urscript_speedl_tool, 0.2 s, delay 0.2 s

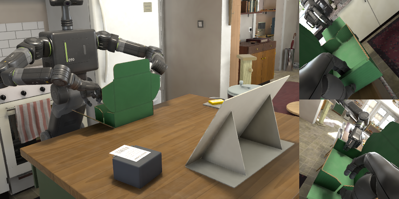R -275 402 1379, 17 95 25, 76 -29 58, 28, tips 15 25 124, 24 68 125, 6 69 125, -10 39 64, -21 39 60. L -66 477 1564, -10 99 -11, 73 14 67, 3, tips 16 -37 122, 22 -55 124, 7 -56 123, -10 -44 58, -22 -40 54. Base. Camera 521, -1 28 96, 100 4 0

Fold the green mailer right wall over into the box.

speedl(in_tool([-0.031, -0.210, -0.091, -0.43, -0.20, 0.22]), a=5) # right
rq_move(182) # right
set_thumb([0.000, 0.000, 0.000]) # right
set_index([0.000, 0.000, 0.000]) # right
set_middle([0.000, 0.000, 0.000]) # right
set_ring([0.000, 0.000, 0.000]) # right
set_little([0.000, 0.000, 0.000]) # right
speedl(in_tool([0.001, -0.002, -0.001, 0.00, 0.00, 0.00]), a=5) # left
rq_move(255) # left
set_thumb([0.000, 0.000, 0.000]) # left
set_index([0.000, 0.000, 0.000]) # left
set_middle([0.000, 0.000, 0.000]) # left
set_ring([0.000, 0.000, 0.000]) # left
set_little([-0.001, -0.003, -0.007]) # left
set_base([0.000, 0.000, 0.00])
